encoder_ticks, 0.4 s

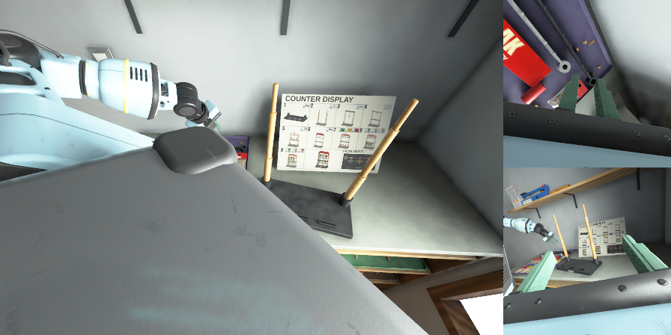R joints -4 46 29 109 146 -69 106, 362 -366 294, 40 90 18, 91 -40 -1, 101. L joints 51 109 -63 119 60 -43 -55, 349 600 160, 47 27 -84, 87 -4 48, 24. Torso joints 502. Base. Head 50 47. Camera 86 61 576, 43 52 -74, 77 -64 0
2000,2576,2380,3287,3708,1264,3254,101,2627,3292,1328,3400,2733,1559,1422,24,502,0,0,2048,2618,2587

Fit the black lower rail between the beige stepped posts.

2000,2576,2380,3287,3708,1264,3254,101,2608,3204,1381,3261,2878,1436,1411,24,502,0,0,2048,2616,2587
